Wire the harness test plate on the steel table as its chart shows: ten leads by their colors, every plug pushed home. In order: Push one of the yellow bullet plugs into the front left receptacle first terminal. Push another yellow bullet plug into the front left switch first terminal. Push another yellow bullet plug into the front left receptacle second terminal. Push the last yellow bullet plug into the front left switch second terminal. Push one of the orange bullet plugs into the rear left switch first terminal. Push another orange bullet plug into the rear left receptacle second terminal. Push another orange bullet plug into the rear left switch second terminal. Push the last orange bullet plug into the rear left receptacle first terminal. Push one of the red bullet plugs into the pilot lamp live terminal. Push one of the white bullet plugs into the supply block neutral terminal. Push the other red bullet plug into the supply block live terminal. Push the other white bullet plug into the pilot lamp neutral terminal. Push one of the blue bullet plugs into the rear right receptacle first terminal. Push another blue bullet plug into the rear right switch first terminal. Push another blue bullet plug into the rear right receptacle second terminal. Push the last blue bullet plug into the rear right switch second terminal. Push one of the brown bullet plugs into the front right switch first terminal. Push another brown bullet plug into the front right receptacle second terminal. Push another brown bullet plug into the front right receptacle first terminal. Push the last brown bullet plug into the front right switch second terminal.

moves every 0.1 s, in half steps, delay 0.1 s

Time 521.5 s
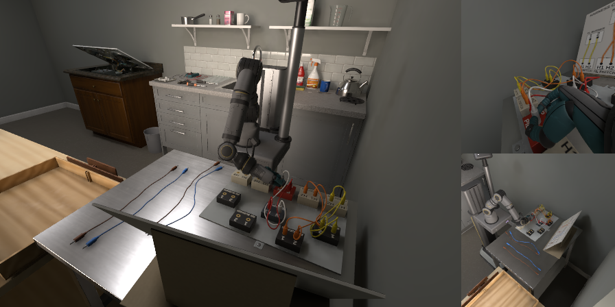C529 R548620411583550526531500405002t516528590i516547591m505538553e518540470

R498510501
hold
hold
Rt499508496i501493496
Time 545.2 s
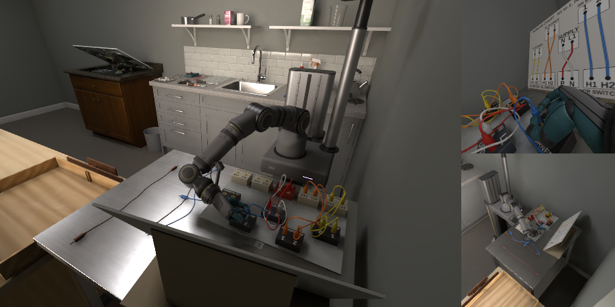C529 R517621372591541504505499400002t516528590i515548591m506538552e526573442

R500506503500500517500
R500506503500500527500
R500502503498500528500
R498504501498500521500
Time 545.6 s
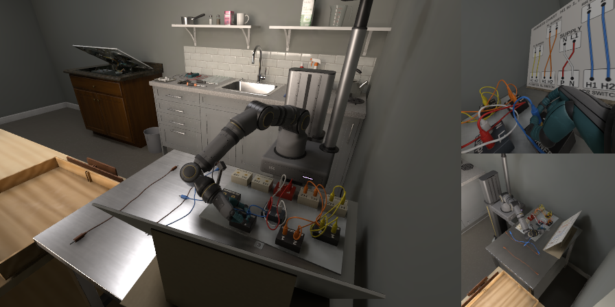C529 R518622372587550504505499400002t516529590i516548592m506538552e528568442

R497506502495500511500
R497508502492500503500
R497510502491500501500
R497510502491500501500
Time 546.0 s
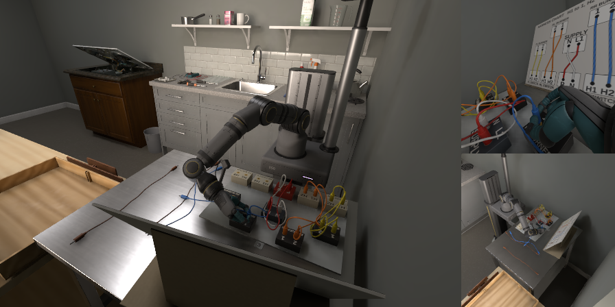C529 R517623372583555502505496400001t517529590i516548592m506538552e529567443

R497512502493500500500
R497512502492500499500
R498512504492500499500
R500512503492502499500
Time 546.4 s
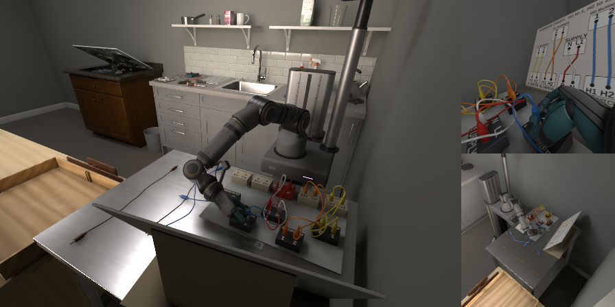C529 R517623372583555499505490401001t518529590i516548591m506538552e528567443

R500514503493502500500
R500516503493500500500
R500516503492500499500
R500516503492500499500t497518489
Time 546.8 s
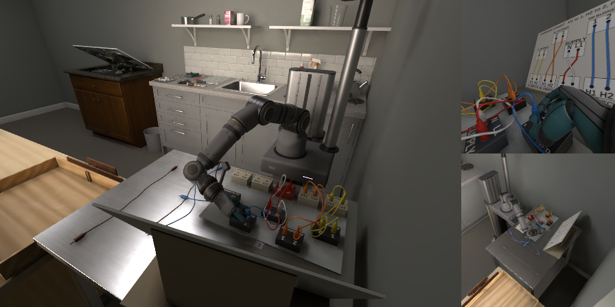C529 R517624372583555496505486401001t519529590i516548591m506538552e527568444

R498514501492500499500
R500512503492500499500t499518488i504482488
R500514503493500500500
R500516503
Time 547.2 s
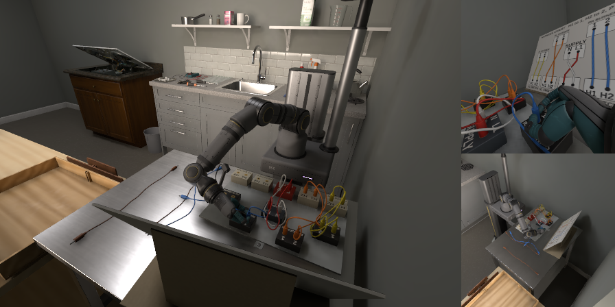C529 R517625372584555493505480402001t519530590i516548591m506538552e526568444

R500516503
R500516503
hold
hold
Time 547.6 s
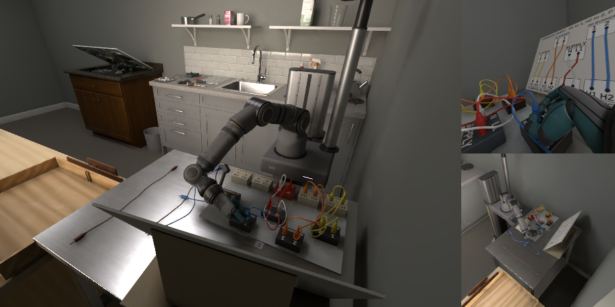C529 R517625372583555493505479402000t520530589i515548591m506538552e526569444

hold
hold
hold
hold
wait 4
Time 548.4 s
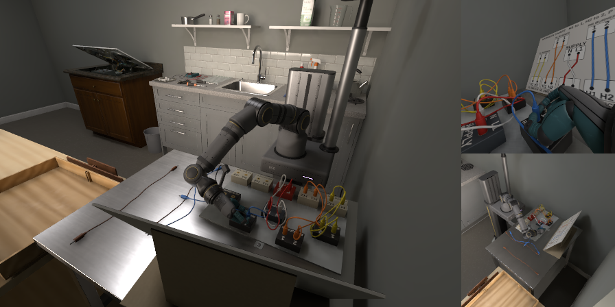C529 R517625372583555493505479402000t521530589i515548591m506538552e526569444

hold
R500508503t497516491i504482489m500500501
R501502502t496509496i502490494m500499504
R501500502t496498500i500502499m500498506
Rt495492502i499508500m500498507
Rt495491502i499509500m500499506
Rt494491502i499508501m500500504
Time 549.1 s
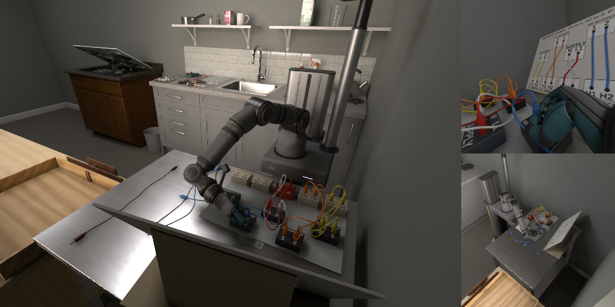C529 R517625372583555493505480402009t518524591i515556591m506536561e527568444

Rt494494500i500502500
Rt494495500
hold
Rt495497500i500499500
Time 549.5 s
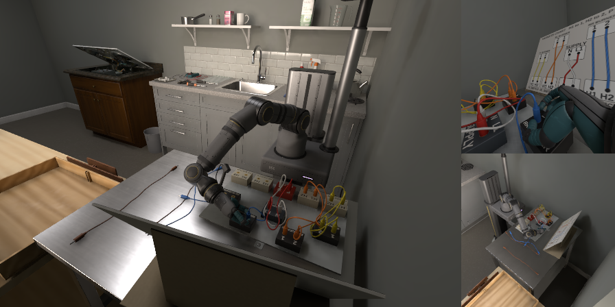C529 R518625372583555493505480402013t516521590i515557591m506536562e527568444

R498504501499500498500t495498499
Rt495499499
R491498501t495500499
R477486502t494500500
R458464503500500500500
R445440505t496501500
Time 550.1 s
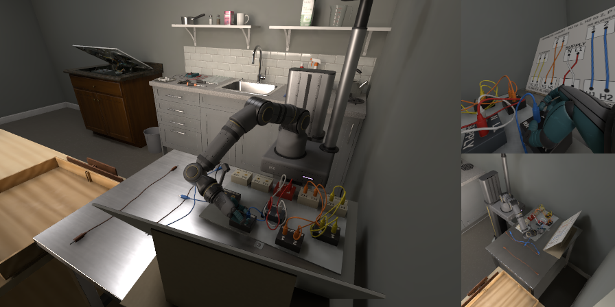C529 R515623372583555493505480402013t511521590i515556591m506536562e526569445

R442426512501502509500t500501501
R448430517504506519500t504501501
R450446526507510534500t504501501e521442515
R447468536513516549500e533426515
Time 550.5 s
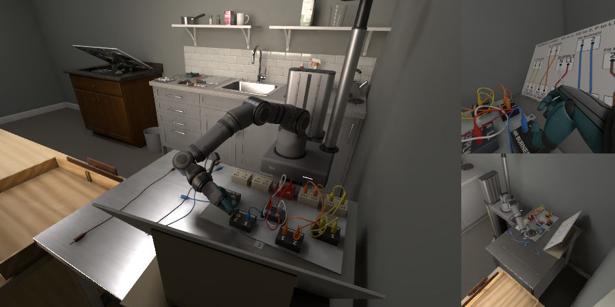C529 R506612374578562492504483402012t513522591i515556591m506536562e526565447

R433482548518520566500e547414518
R420490557521524581500
R409492565523526594500
R404494569525528600500
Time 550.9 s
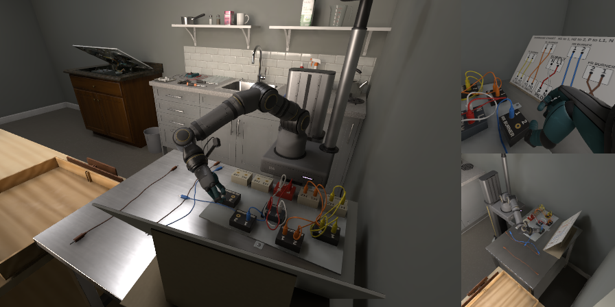C529 R493611382547588492497493400011t514522591i515556591m506536562e534551450

R403494570528530603500
R401496571528530603500
R404498569528530603500
R406502565527528599500
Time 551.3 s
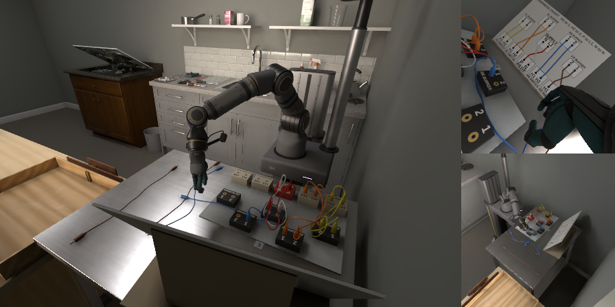C529 R476611394492600502481501402011t514522591i515556591m506536562e546539455

R418510557524526588500
R431522547521522574500
R447538536517516557500
R463554524512512541500
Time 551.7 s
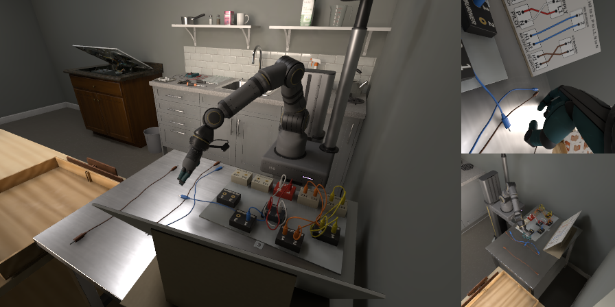C529 R463613402455588516469501405011t514522591i515556591m506536562e551536455

R478558514507506527500
R489550508
R495532504
hold
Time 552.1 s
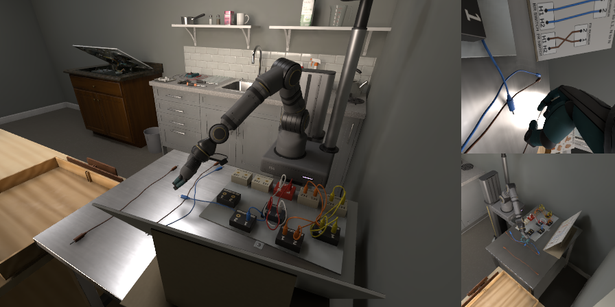C529 R459621404443579521466500406011t514522591i515556591m506536562e547538456

hold
hold
hold
hold
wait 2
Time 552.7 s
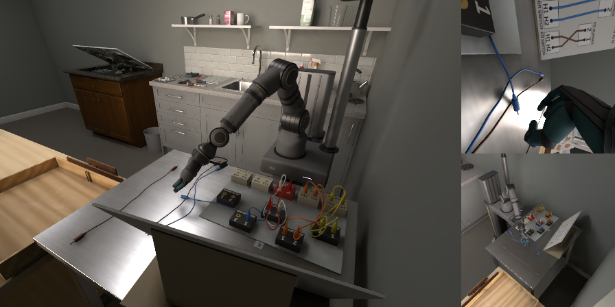C529 R459622404443579521466500406011t514522591i515556591m506536562e546538456

R502500499
hold
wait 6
R497512500500504500500
R494526499500506500500
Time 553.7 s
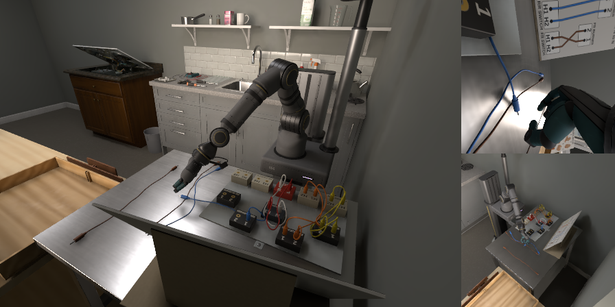C529 R459622404443579521466500406011t514522591i515556591m506536562e546538456

R493542497500508500500
R492548496501510502500
R493548497
R498540497
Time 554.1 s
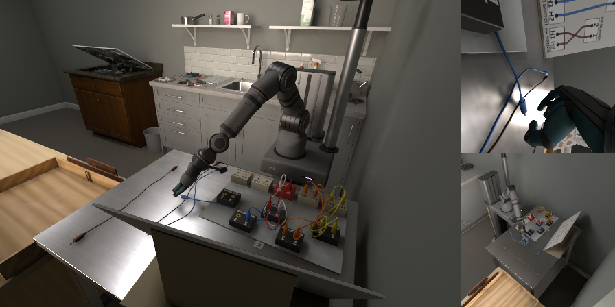C529 R458628404443579524462500408011t514522591i515556591m506536562e544542452

R505526496e482508503
R511514495e491502504
R515506494e500498503
R517502493
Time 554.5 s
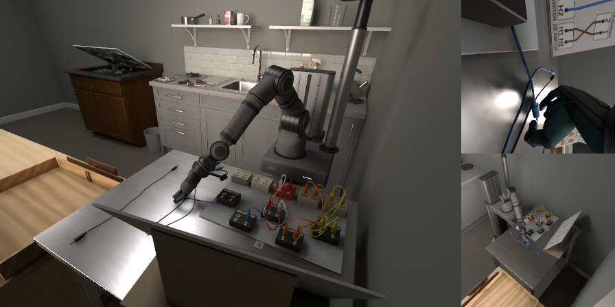C529 R459633403443579525460500408011t514522591i515556591m506536562e542543452

R517500493
R513500493t501500500
hold
hold
